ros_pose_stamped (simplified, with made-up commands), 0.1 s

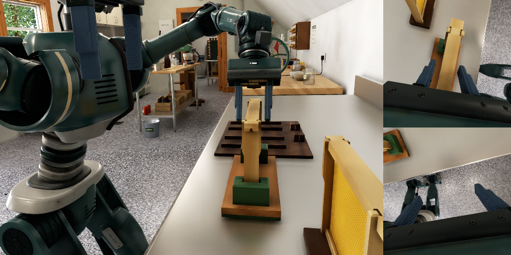R 298 -353 1206, -1 1 -100, -1 -100 -1, 110. L 458 -66 1078, 0 -50 -87, -100 0 0, 47. Base. Camera 478 -732 1224, -22 94 -25, 98 21 -4
right_pose: {position: {x: 0.2985, y: -0.3534, z: 1.2057}, orientation: {x: -1.000, y: 0.004, z: 0.004, w: 0.003}}
right_gripper: {position: 0.1100}
left_pose: {position: {x: 0.4581, y: -0.0664, z: 1.0781}, orientation: {x: 0.685, y: -0.682, z: 0.182, w: 0.181}}
left_gripper: {position: 0.0471}
base: {forward: 0.0000, left: 0.0000, turn_left: 0.000}

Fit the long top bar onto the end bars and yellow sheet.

right_pose: {position: {x: 0.2984, y: -0.3534, z: 1.2057}, orientation: {x: -1.000, y: 0.004, z: 0.004, w: 0.003}}
left_pose: {position: {x: 0.4581, y: -0.0664, z: 1.0871}, orientation: {x: 0.685, y: -0.682, z: 0.182, w: 0.181}}
left_gripper: {position: 0.0800}
base: {forward: 0.0000, left: 0.0001, turn_left: 0.000}
